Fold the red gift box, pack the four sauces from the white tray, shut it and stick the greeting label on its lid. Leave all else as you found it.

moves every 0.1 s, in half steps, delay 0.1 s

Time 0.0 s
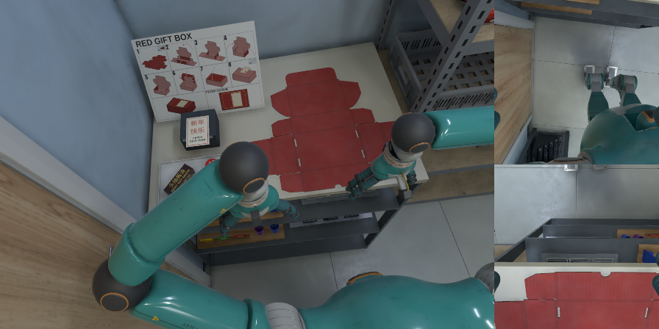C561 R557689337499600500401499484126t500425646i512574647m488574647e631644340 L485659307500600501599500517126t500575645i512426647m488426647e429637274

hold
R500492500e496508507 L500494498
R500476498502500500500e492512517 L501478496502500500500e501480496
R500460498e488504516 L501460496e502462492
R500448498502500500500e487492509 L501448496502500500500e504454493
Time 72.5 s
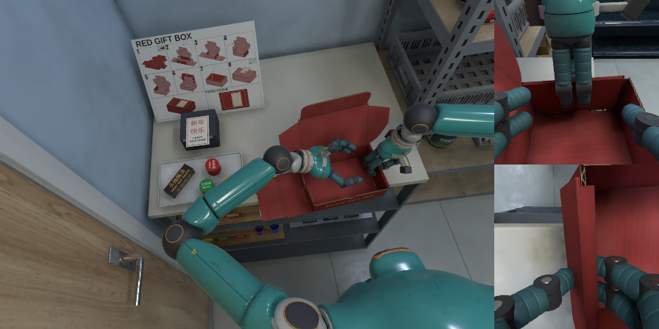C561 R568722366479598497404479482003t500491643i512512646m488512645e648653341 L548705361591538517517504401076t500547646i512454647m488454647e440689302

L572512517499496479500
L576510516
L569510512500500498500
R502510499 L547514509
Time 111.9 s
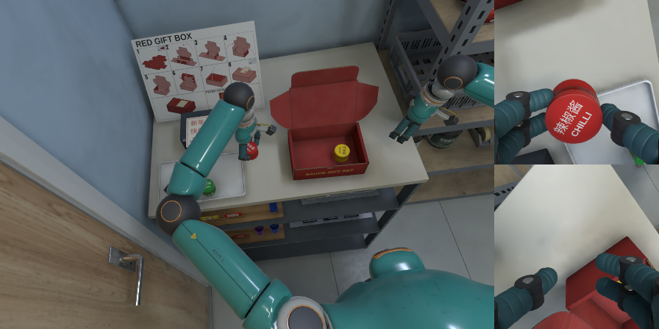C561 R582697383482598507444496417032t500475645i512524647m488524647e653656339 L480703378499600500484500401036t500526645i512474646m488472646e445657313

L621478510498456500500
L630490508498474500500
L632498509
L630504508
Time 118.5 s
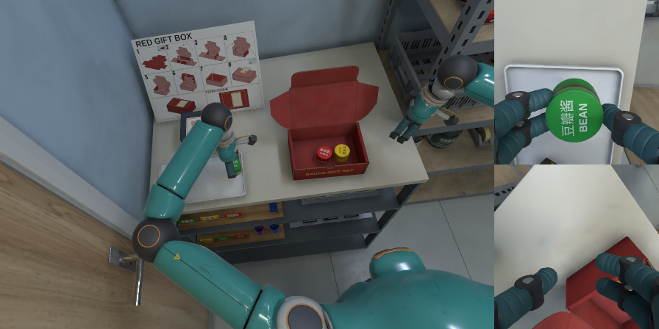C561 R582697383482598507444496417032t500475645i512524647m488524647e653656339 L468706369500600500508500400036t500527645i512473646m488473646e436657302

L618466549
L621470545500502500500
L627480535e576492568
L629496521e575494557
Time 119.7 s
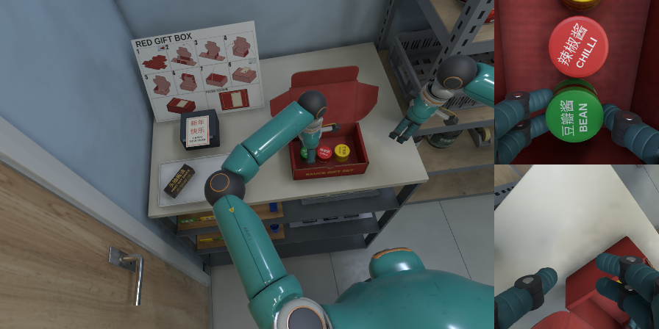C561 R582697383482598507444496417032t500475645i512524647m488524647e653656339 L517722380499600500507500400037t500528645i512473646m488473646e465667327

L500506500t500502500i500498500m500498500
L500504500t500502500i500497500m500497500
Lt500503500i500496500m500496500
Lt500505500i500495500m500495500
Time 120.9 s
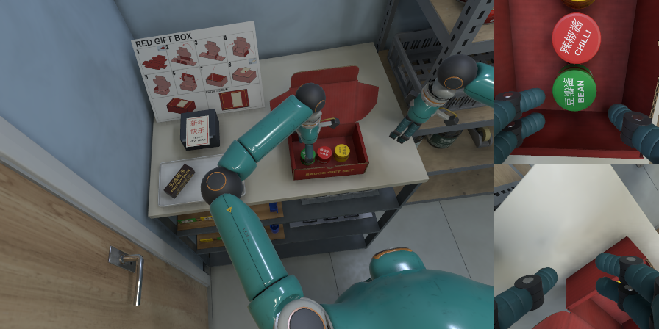C561 R582697383482598507444495417032t500475645i512524647m488524647e653656339 L514709379499600500503500400055t500536645i512465646m488464646e463660326

L433480488501514502500t500504500i500496500m500496500
L426496484500516502500t500511500i500489500m500489500
L426498484499516504500t500518500i500482500m500481500
L427498487501516504500t500524500i500478500m500476500
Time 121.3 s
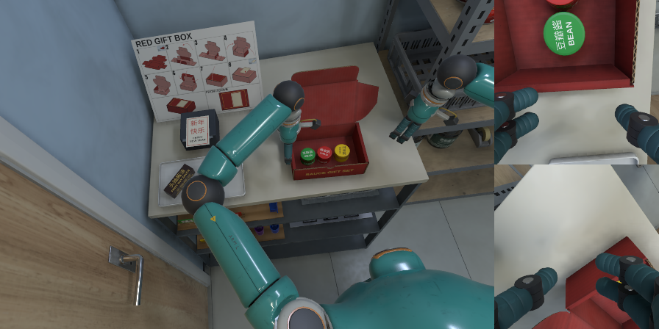C561 R582697383482598507444495417032t500475645i512524647m488524647e653656339 L496706376497600501490501401084t500551646i512450647m488450647e452659319

L431498488501514502500t500526500i500476500m500473500e459490465
L432500490501512502500i500484500m500482500e463490464
L432502490500512502500i500490500m500490500e467494467
L434502490500512502500t500503500i500494500
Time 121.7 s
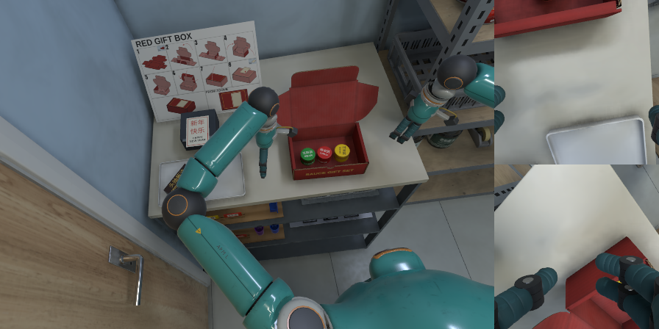C561 R582697383482598507444495417032t500475645i512524647m488524647e653656339 L481706373495600502480501402126t500573646i512429647m488427647e444657311

L436506491500510502500t500502500
L438500491501510502500t500501500
L438502491501510502500
L436504491501510502500
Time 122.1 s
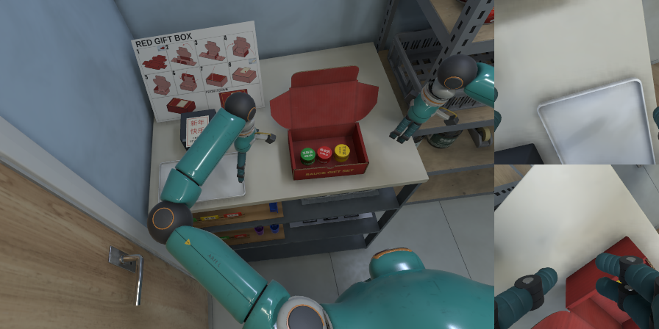C561 R582697383482598507444496417032t500475645i512524647m488524647e653656339 L469706372494600503473501404126t500575646i512426647m488427647e438657304

L436504491501510502500
L436504491500510502500
L438502493500508502500
L438504491501508502500
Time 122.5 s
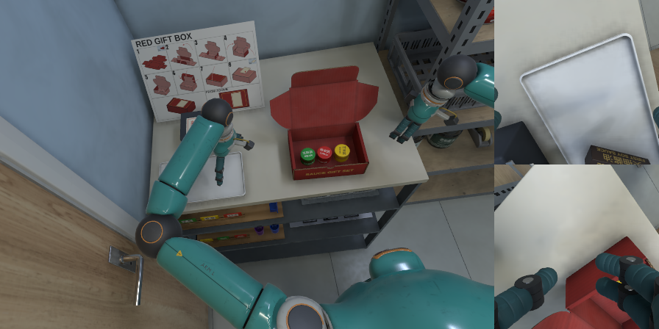C561 R582697383482598507444495417032t500475645i512524647m488524647e653656339 L454707370493600503466501406126t500575646i512426647m488427647e433657298

L438504491501510502500
L436502491501510504500
L436502491501510504500e489490477
L436504491500510502500e491492479
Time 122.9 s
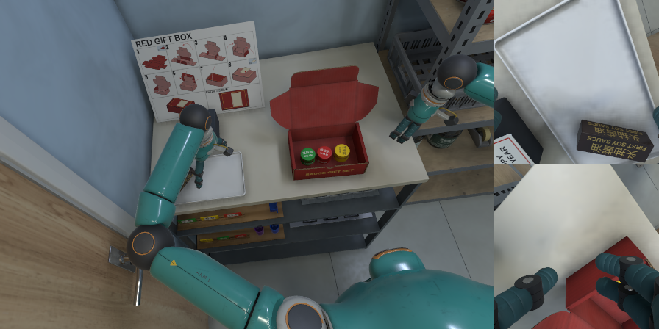C561 R582697383482598507444495417032t500475645i512524647m488524647e653656339 L440708368491599505459501409126t500575646i512426647m488427647e430655292

L436504491500510502500e491492477
L438506491501510502500e492496484
L436500493501510502500
L436504491501510502500
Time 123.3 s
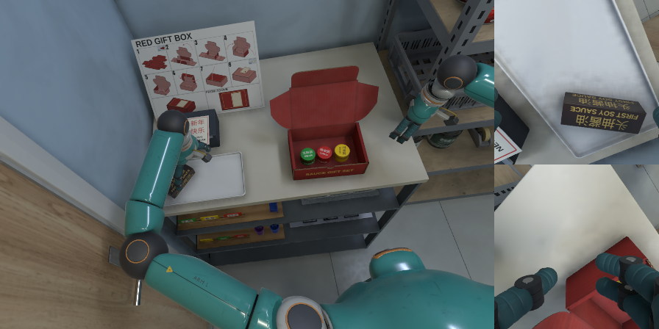C561 R582697383482598507444495417032t500475645i512524647m488524647e653656339 L426708366490599505452500412126t500575646i512426647m488427647e428655288

L438504491501510502500
L448502494500508502500
L462502495500506502500
L482502498
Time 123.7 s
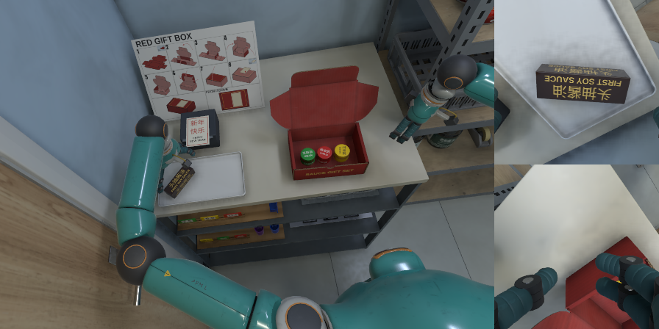C561 R582697383482598507444495417032t500475645i512524647m488524647e653656339 L415709364490599506446500416126t500575646i512426647m488427647e427655286

hold
hold
hold
L500500500
L500510498
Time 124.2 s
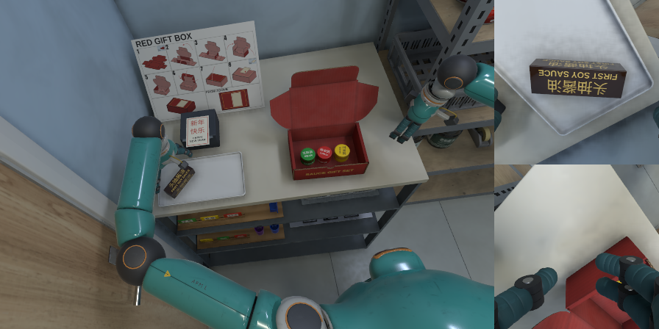C561 R582697383482598507444496417032t500475645i512524647m488524647e653656339 L414709364489599506446500416126t500575646i512426647m488427647e427655286

L499532494
L500548492500502500500t500498500i500501500m500501500
L501554496t500494502i500504501m500504501
L500550500t500495500i500504500m500505500
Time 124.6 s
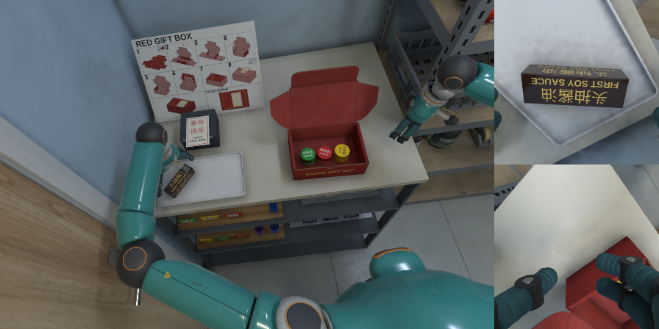C561 R582697383482598507444495417032t500475645i512524647m488524647e653656339 L414718363489599507446500416126t500572646i512428647m488428647e426658285

L500538500i500504500
L500522500t500498499i500503499m500503499
L500512500t500497499i500503499m500503499
Li500503500m500504500
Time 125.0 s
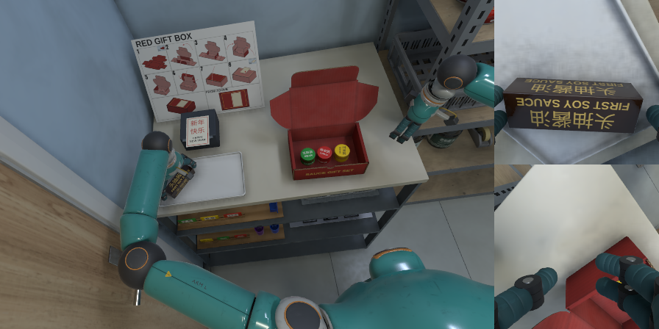C561 R582697383482598507444495417032t500475645i512524647m488524647e653656339 L414724363489599506445500416118t500568646i512433647m488433647e426660285

L500502500t500497500i500504500m500505500
Lt500497500i500505500m500505500
Lt500497500m500505500
Lt500497500i500504500m500505500
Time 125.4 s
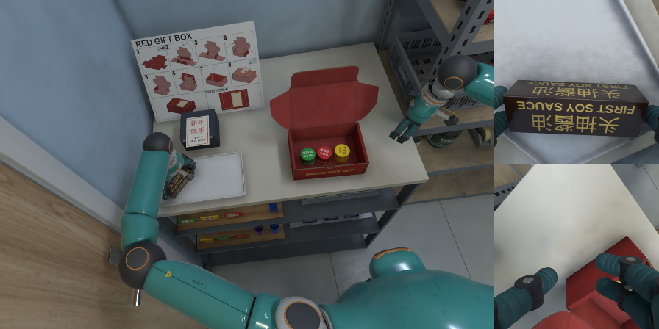C561 R582697383482598507444496417032t500475645i512524647m488524647e653656339 L414724363489599507445500416108t500564645i512438647m488439647e426660285

Lt500502500i500504500m500501500
Lt500500501i500500499m500501500
L500500500t500495502i500502501m500503501
Lt500489502i500504501m500507501
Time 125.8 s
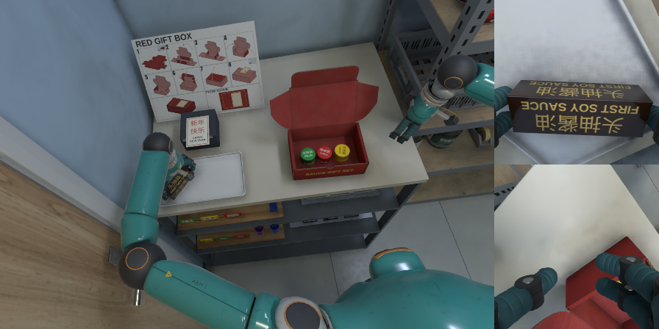C561 R582697383482598507444496417032t500475645i512524647m488524647e653656339 L414724363489599506446500416108t500565646i512439646m488440646e426660285

L500490500t500488501i500507501m500509501
L500470500i500507501
L523454508502508500500t500490501i500509501m500511501
L564450517500524500500
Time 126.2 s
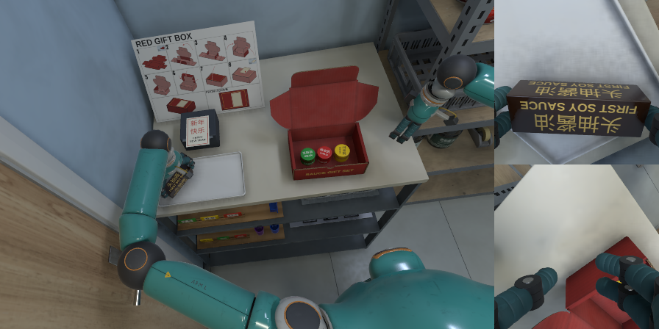C561 R582697383482598507444496417032t500475645i512524647m488524647e653656339 L418718364489599508442500419104t500562646i512441647m488441647e426658285

L596458527500538500500m500510501e511486523
L613466533500546500500t500489501e515490532
L618472532500546500500e518498537
L620474533500548500500e524502547
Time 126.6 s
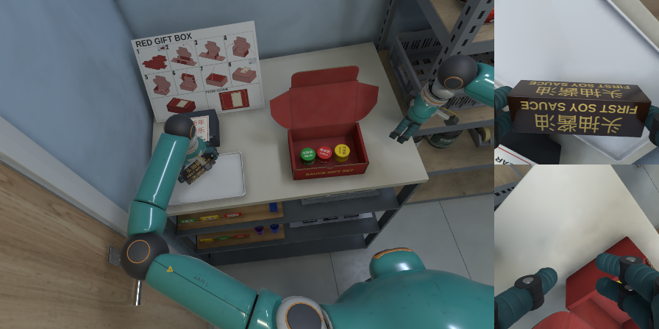C561 R582697383482598507444495417032t500475645i512524647m488524647e653656339 L443710371492599511418500443104t500562646i512441647m488441647e430656291

L616472532500548500500e529500552
L618474532498548500500e535502558
L619474535498546500500e543502562
L617470536500546498500e547498561
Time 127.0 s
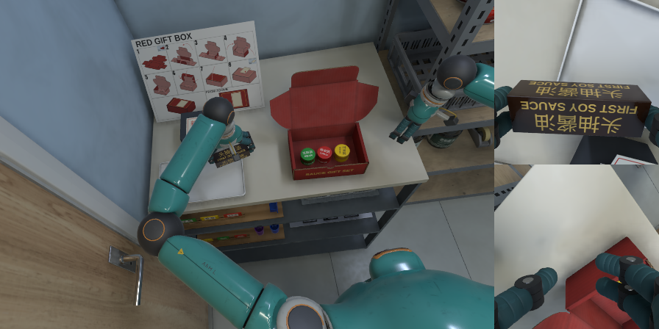C561 R582697383482598507444496417032t500475645i512524647m488524647e653656339 L466705378496599512404499472104t500562646i512441647m488441647e437657304

L620478533500540498500e553500562
L620488531500526500500e561502564
L623494529500514500500e569500564
L621500527
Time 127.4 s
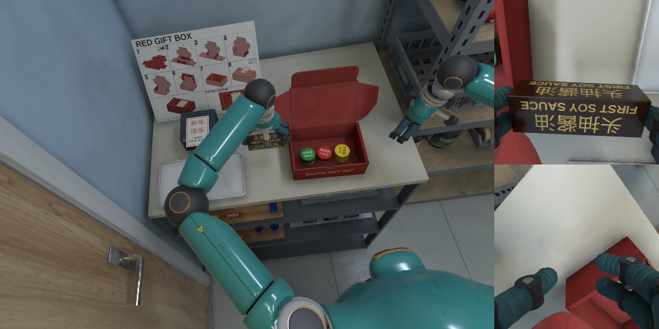C561 R582697383482598507444496417032t500475645i512524647m488524647e653656339 L493702385499599512400499494104t500562646i512441647m488441647e451657318

L623502527
L623502527
L617510526
L605526523
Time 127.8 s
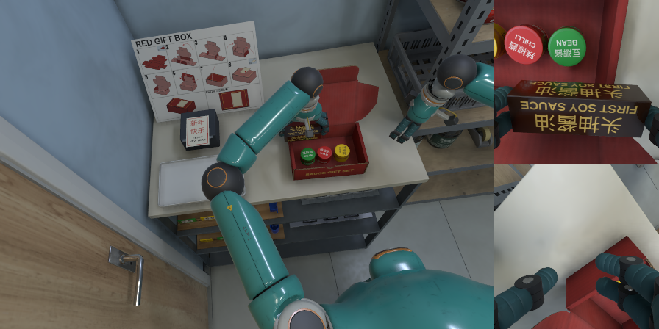C561 R582697383482598507444496417032t500475645i512524647m488524647e653656339 L520703391499599512400499494104t500562646i512441647m488441647e471658330

L576550518
L535574508e522532509
L506582501e498536500
L496570499
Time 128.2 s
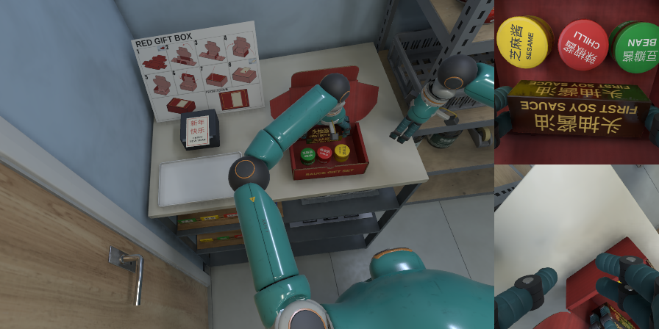C561 R582697383482598507444495417032t500475645i512524647m488524647e653656339 L530718393498599512400499494104t500562646i512441647m488441647e479665333

L500544500t500495501i500504501m500505501
L500526500t500499500i500500501m500500501
L500512500t500501500i500498500m500498500
L500506500t500503500i500498500m500498500
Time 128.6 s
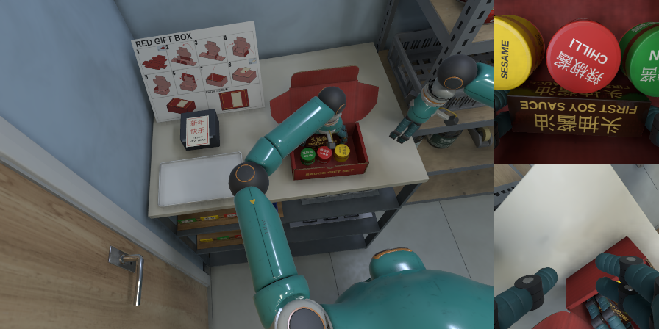C561 R582697383482598507444496417032t500475645i512524647m488524647e653656339 L530725393499599512400500494107t500563645i512439647m488439647e478668333

Lt500504500i500497500m500497500
Lt500507500i500493500m500492500
Lt500505500i500493500
hold
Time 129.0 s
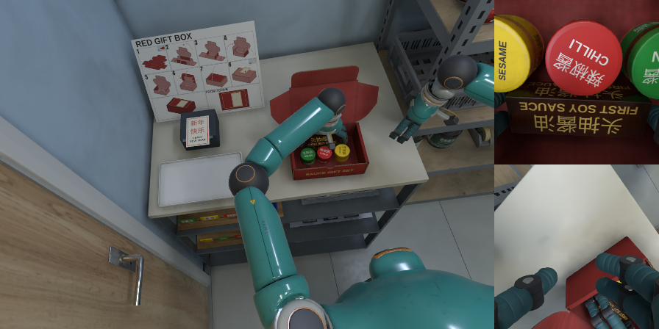C561 R582697383482598507444495417032t500475645i512524647m488524647e653656339 L530725393499599512400500494121t500570645i512432647m488432647e479668333

hold
L498486500
L500472500
L500456500
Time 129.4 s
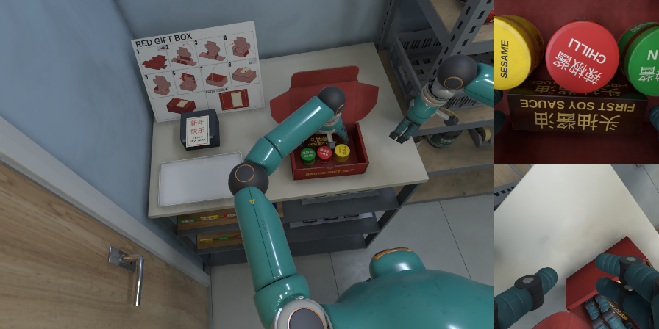C561 R582697383482598507444495417032t500475645i512524647m488524647e653656339 L530721393499599512400500494123t500571645i512431647m488431647e478667333

L500448500t500494500i500503500m500504500
L496444499500502500500t500487500i500511500m500512500
L491444496500508500500t500488500i500511500m500512500
L480448491498518500500t500491500i500510500m500511500
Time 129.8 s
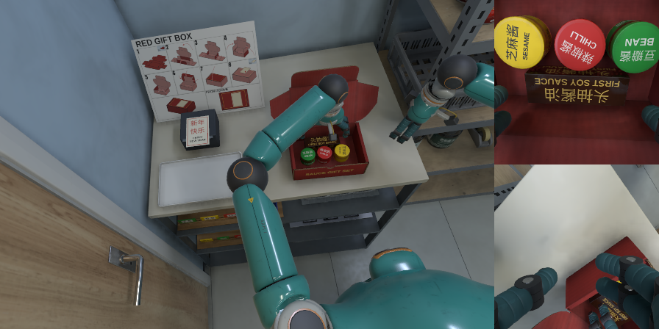C561 R582697383482598507444495417032t500475645i512524647m488524647e653656339 L529710393499599512400500497103t500560645i512440647m488441647e478661333

L470452489499524498500t500495500i500510499m500511500
L463462485499530498500t500496500i500511500m500512500e461478484
L459468484500534500500t500495500i500511500m500512500
L459474484500534500500t500493500i500512500m500512500
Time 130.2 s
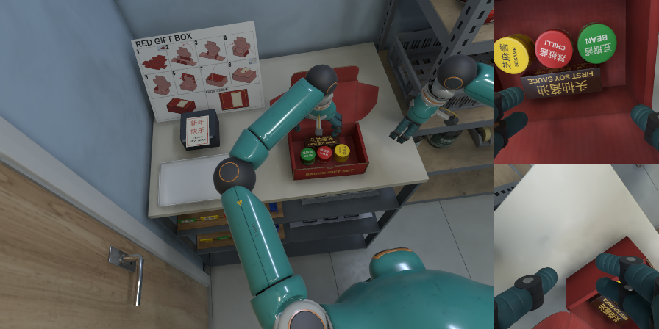C561 R582697383482598507444495417032t500475645i512524647m488524647e653656339 L520700389503599511402501522082t500553646i512453647m488455647e470657329

L461474484499534498500t500492500i500512500m500512500
L460476486498534500500t500492500i500512500m500512500
L462474489500534500500t500491500i500512500m500512500
L463476493500534500500t500491500i500512500m500511500
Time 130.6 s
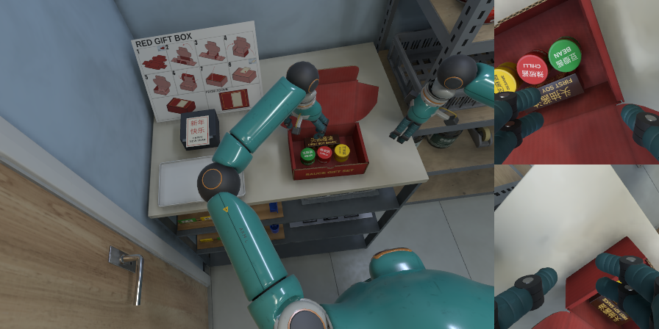C561 R582697383482598507444495417032t500475645i512524647m488524647e653656339 L511695387507599510412501547057t500543646i512467647m488469647e462655326

L466474498501534502500t500491500i500505500m500505500
L467474502503534503500t500488500i500506500m500504500
L470474505505534503500t500488500
L471474509505534505500t500498499i500504499m500504499
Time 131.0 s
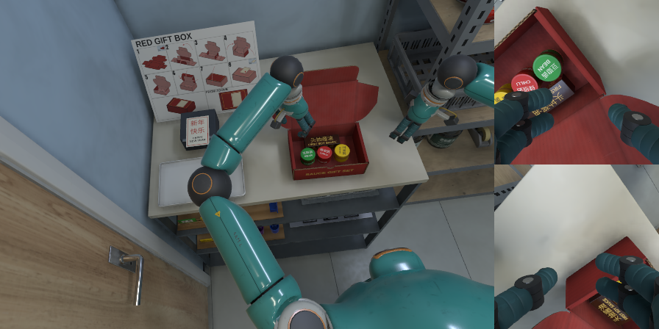C561 R582697383482598507444495417032t500475645i512524647m488524647e653656339 L505690387507599510425499566040t500531646i512474647m488474647e459653323

R498498501500498500500 L471472511505534505500t500491498i500509498m500509498
R490484514503490497500 L472472514507534506500t500497499i500502499m500502499
R483466529506478491500 L473474518507534504500t500489498i500506499m500505499
R473448545511468488500 L469476526506534501500t500500501i500496501m500495501
